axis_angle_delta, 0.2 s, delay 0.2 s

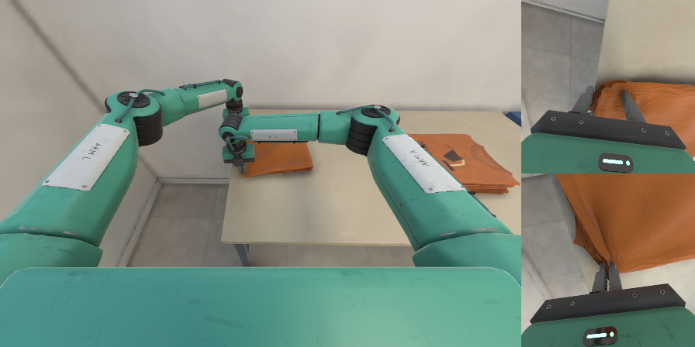R 564 71 24, -1 -7 -100, 2 -100 7, 5. L 789 97 29, 0 -8 -100, 1 -100 8, 55. Base. Head 0 53. Camera 131 1 576, 60 0 -80, 0 -100 0

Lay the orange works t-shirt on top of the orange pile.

right position: 0.0 0.0 0.0; rotation: 0.90 0.31 -0.29 0.1; gripper: 0.4
left position: 0.0 1.2 0.0; rotation: 0.82 -0.56 -0.09 0.2; gripper: 6.7
base: 0.0 0.0 0.0
head: 0.0 -0.1
